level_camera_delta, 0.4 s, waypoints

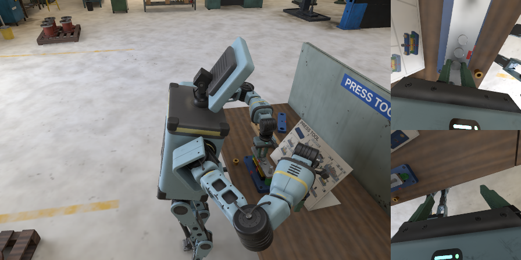R 363 773 614, 0 100 1, 6 1 -100, 110. L 373 958 1045, 0 100 0, -99 0 -15, 23. Base. Camera 1087, 0 60 80, 100 0 0

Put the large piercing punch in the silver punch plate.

R500500500 L500507500500500500478 B500500500
